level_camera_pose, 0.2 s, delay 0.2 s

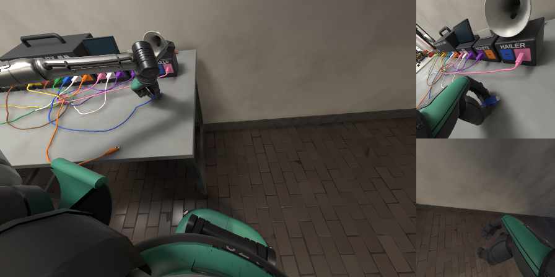R 469 23 68, -1 100 1, 59 0 81, 24, tips 15 27 124, 24 66 125, 6 66 125, -10 40 66, -21 39 59. L -242 367 450, 4 99 11, 83 3 -55, 10, tips 15 -36 122, 23 -63 125, 6 -60 123, -9 -41 57, -21 -40 52. Base. Head 21 46. Camera 382, -7 84 54, 100 8 0
R617506267499600501559500581024t500500500i500500500m500500500r500500500l500500500 L439592362504599511583503445010t500500500i500500500m500500500r500500500l500500500 B500500500 E500500

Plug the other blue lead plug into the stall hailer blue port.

Rm500501500 L440577363499599511598504479000t502483494i499512497m500508498r499499499l500498498
